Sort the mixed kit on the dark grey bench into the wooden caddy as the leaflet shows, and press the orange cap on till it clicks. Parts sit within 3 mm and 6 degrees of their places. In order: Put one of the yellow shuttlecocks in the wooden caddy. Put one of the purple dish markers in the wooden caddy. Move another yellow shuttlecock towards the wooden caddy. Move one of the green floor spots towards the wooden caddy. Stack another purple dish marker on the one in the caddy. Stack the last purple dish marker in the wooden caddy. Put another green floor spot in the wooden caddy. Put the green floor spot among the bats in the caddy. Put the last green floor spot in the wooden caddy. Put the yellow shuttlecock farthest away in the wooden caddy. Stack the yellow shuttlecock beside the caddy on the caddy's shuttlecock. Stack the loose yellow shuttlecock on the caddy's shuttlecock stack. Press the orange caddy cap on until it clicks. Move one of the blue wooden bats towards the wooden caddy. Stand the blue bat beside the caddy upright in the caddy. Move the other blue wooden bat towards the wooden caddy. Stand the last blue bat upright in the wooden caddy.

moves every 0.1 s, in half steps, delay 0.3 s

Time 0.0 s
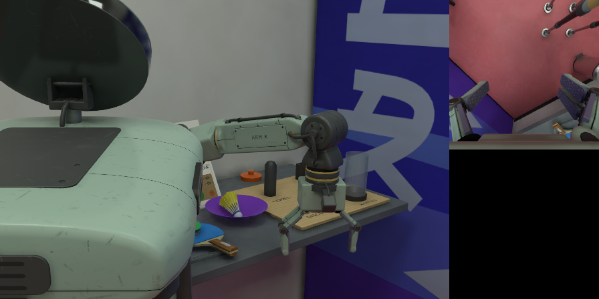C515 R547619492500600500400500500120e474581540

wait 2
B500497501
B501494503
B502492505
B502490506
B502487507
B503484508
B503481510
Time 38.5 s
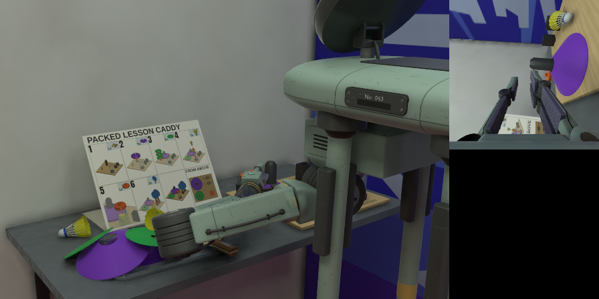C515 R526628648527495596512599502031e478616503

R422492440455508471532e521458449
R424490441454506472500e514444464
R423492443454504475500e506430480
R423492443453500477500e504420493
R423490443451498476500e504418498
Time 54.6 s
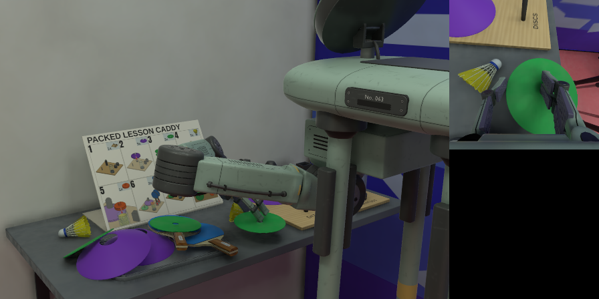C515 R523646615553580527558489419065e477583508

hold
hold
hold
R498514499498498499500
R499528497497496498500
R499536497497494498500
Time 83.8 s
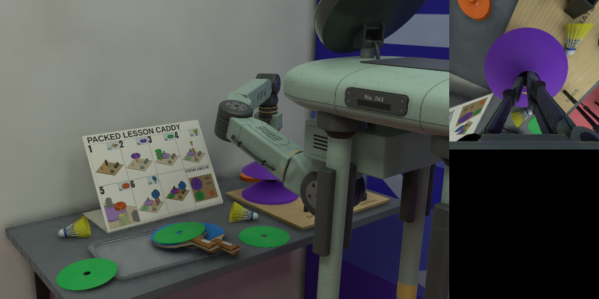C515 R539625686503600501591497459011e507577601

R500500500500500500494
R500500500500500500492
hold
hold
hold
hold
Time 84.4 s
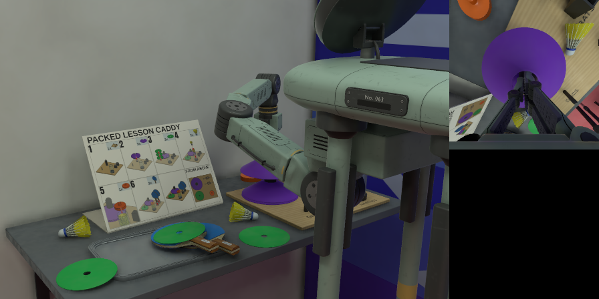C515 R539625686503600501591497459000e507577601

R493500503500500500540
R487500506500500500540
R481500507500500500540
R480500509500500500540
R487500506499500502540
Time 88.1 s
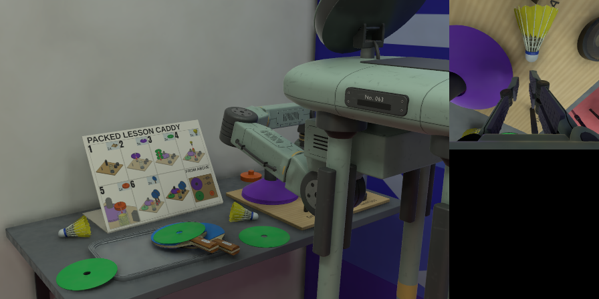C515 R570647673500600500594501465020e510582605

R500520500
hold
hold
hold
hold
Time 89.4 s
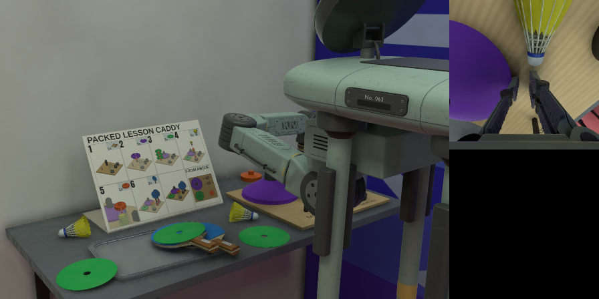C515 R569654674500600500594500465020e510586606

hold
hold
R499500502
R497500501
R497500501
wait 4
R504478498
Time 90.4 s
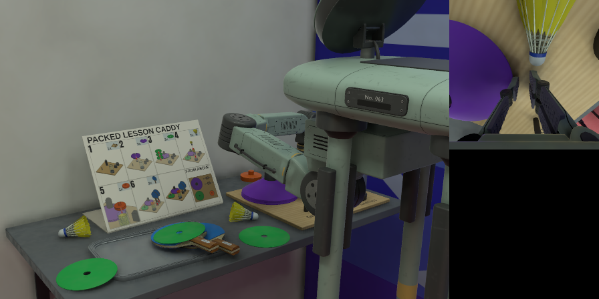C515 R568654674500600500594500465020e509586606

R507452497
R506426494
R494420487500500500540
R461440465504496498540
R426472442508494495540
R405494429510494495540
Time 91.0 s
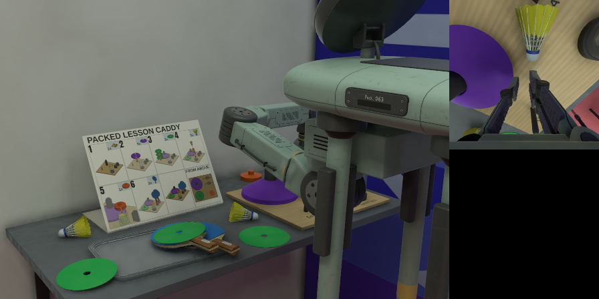C515 R569643673500600501594500465020e510582605

R397500424512494493540
R395504422512494493532e410516377
R397506424509492494500
R397506424509492494500
R398504422509494494500
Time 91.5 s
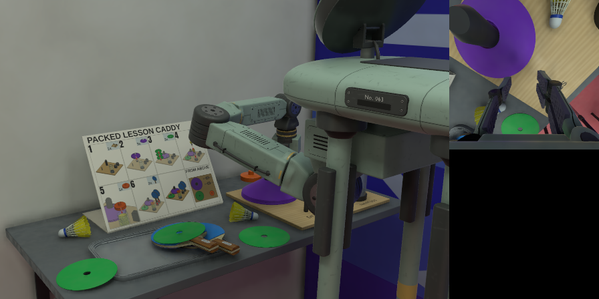C515 R545637655504599511595499470058e486578577

R398504422510494495500
R395504422510492495500
R397504424510492495500
R399504425509494494500
R397504424509494494500
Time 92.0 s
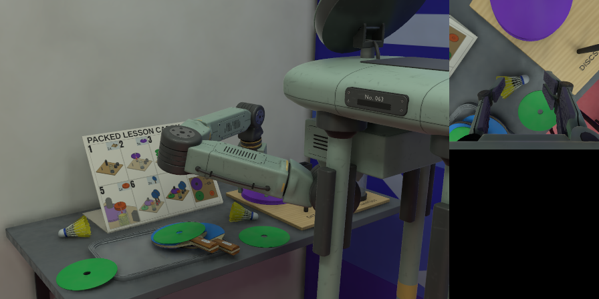C515 R518638634508597522597497476072e473584540

R397504424510492495500e517552378
R397504424510492495500e525552388
R400504426510494495500
R399504425510494495500
R397504424510492495500
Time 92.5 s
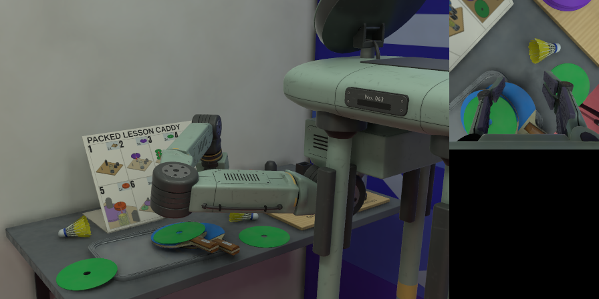C515 R491639614512594532598494482072e476597505

R399502425510492495500
R397504424510492495500
R397504424510494495500
R397504424510494495500
R399504425510492495500
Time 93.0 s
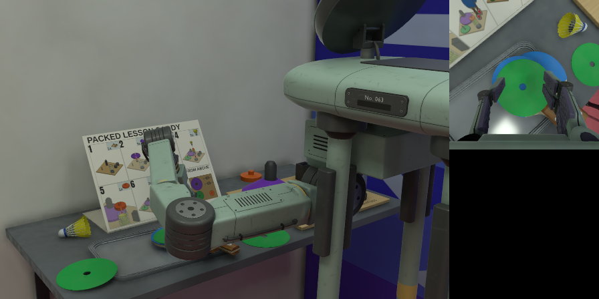C515 R466639596514590542599490487072e484606488

R399502425510492495500
R397502424510492495500
R400504426509492497500
R399504425509492497500
R396502425510494495500
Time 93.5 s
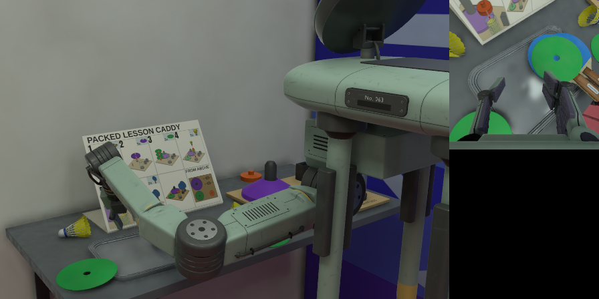C515 R436640573517583553599485492072e489613481

R398502426510494495500
R408504433509492497500
R425502447506492499500
R448500466503496499500
R474500485
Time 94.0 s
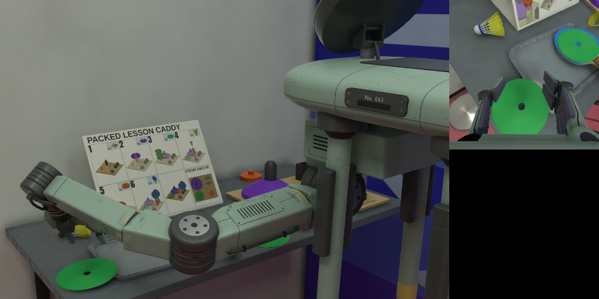C515 R410641553518576563598481496072e484611489

hold
R498498503499498502500
hold
R499500502500500500500
R500500500
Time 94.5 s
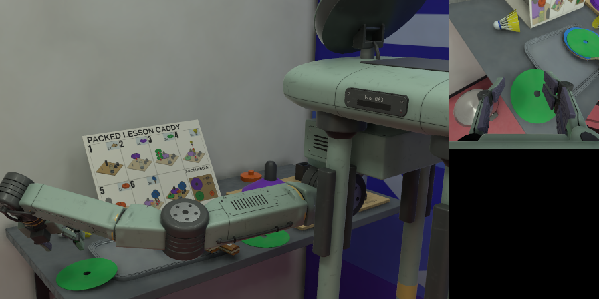C515 R403641549517575564598480497072e481609494

hold
hold
R504520501
R507542500498500499500
R509558501
R509558501
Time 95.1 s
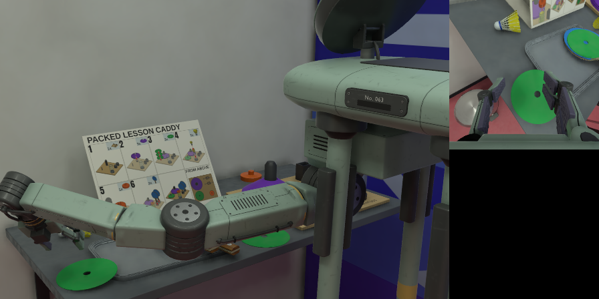C515 R403641549517575564598480497072e481609494

R507544500
R504528501
R502518501
R502516501499500497500
R503514499
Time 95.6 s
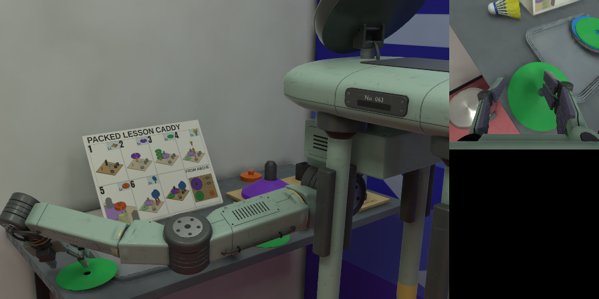C515 R405654549517575564598480498072e483617492

R502512501500500500500
hold
hold
R502510501499500497490
hold
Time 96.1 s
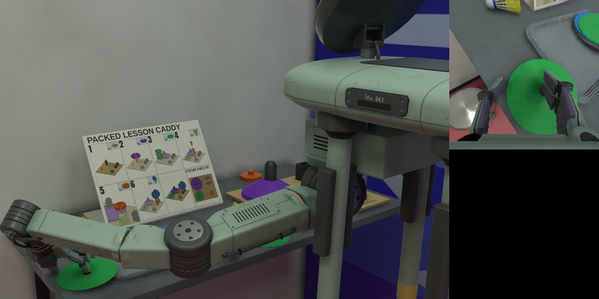C515 R405657549517575564598480498072e483618492

hold
hold
hold
hold
hold
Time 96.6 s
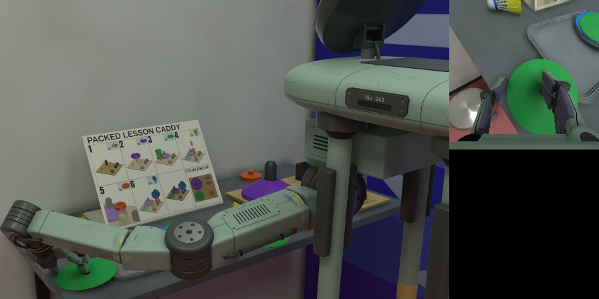C515 R405657549516575565598481498065e483618491

hold
R504502501
R504496501
R503490502
R502480501
R500470500
R502464501
R510464507500502500500
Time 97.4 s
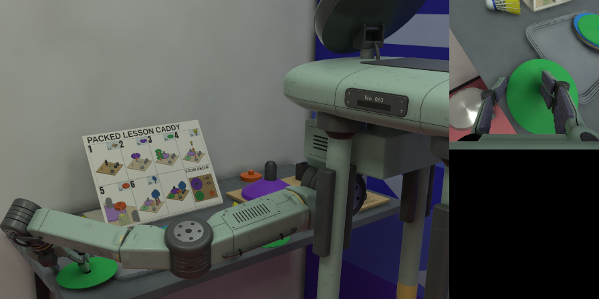C515 R405655549517575564598479498065e483617492

R523466515500504500500
R543476530500508500500
R558486540500512500500
R566492545500512500500
R568492546500512500500
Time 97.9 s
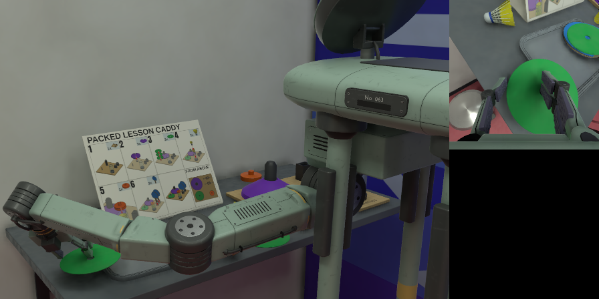C515 R409647551518575564598479496065e483614490

R569492547502512501500
R569492547502512501500
R569492547500514500500
R569492547500514500500
R568494546500512500500
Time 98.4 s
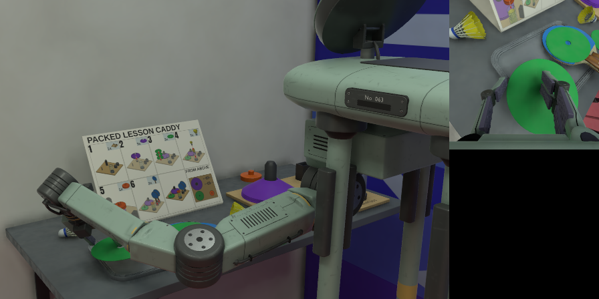C515 R426644563524575561597481486065e488618483

R569494547500512500500
R570492550502514501500
R567492548503512499500
R568492546501512498500
R568492546500512500500
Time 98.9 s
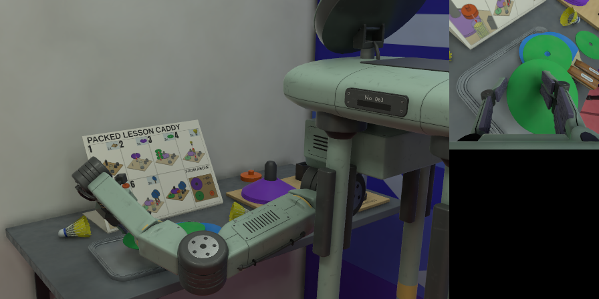C515 R445642576530576558595482475065e490621481

R568492546500512500500
R569492547502514501500
R569492547502514501500
R568492546500512500500
R568492546500512500500
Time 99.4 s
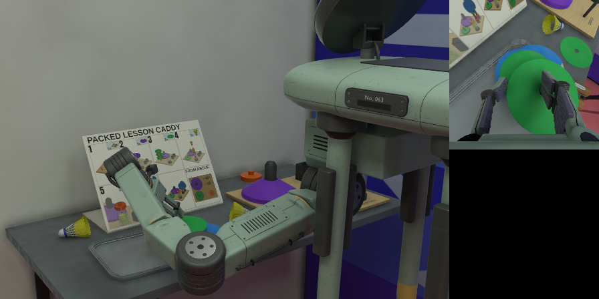C515 R463640589535576554592483464065e489622483

R568492546500512500500
R566492545502512501500
R568492546502512501500
R568492546500512500500
R569492547499512502500
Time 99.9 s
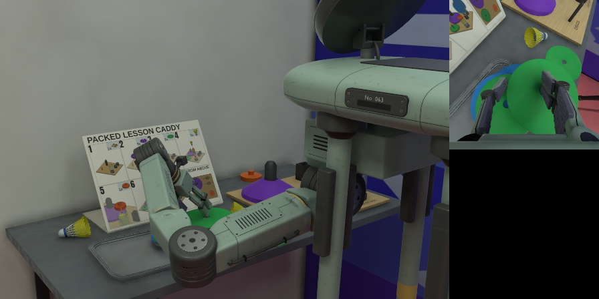C515 R482638601540577550587484454065e485621489

R569492547502512501500
R568492546502512501500
R566492545500512500500
R568492546500512500500
R566492545502512501500
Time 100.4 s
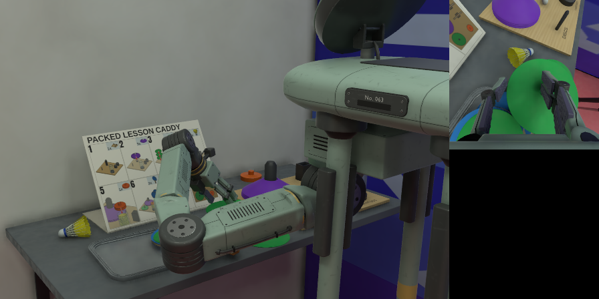C515 R500636614545577546582485445065e480619499

R568492546502512501500
R568492546500512500500
R568492546500512500500
R568492546502512501500
R568492546502510501500
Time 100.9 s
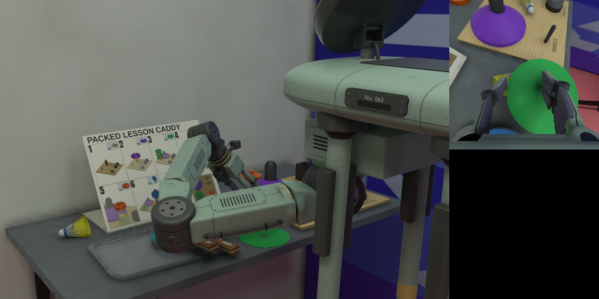C515 R520634627549578539575486435065e473614519

R568492546501510503500
R566492545499512502500
R568492546500512500500
R568492546502512501500
R568492546502512501500
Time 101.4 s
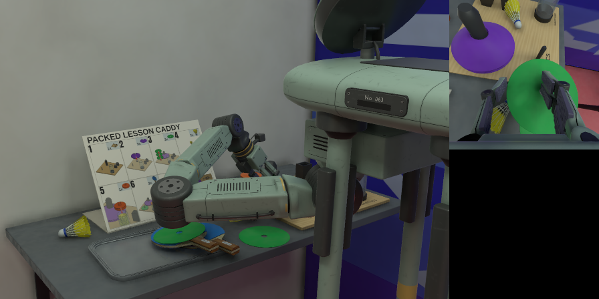C515 R538632640551579534567487427065e472609539

R566492545502512501500
R559492541502510501500
R549494534500508500500
R537494527500506500500
R529496519
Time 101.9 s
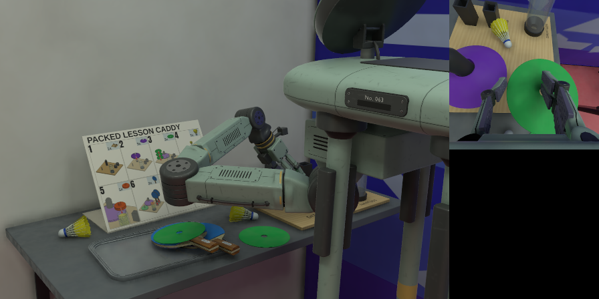C515 R554630651554579529560488421065e474605557

R515498510502502501500
hold
hold
hold
hold
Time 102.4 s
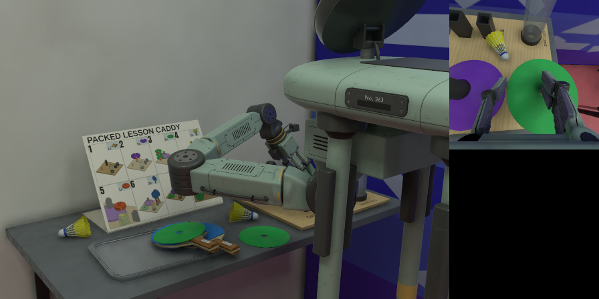C515 R562629656554580526556489418065e478602568

R499514502502500497500
R499526502503502495500
R497528501
R497520501
R499516502
R500514500
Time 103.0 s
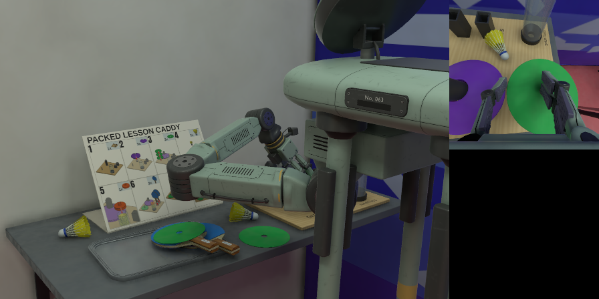C515 R562633656556578527555489418065e478605567

R500510500
R500504500503500499511
hold
R498498499500500500500
hold
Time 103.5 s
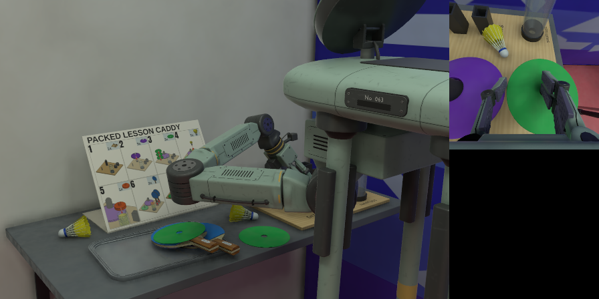C515 R562636656557578528555489417066e477608566

R500500500
hold
hold
R500478500
R495456497500502500496
R472450484500508500500
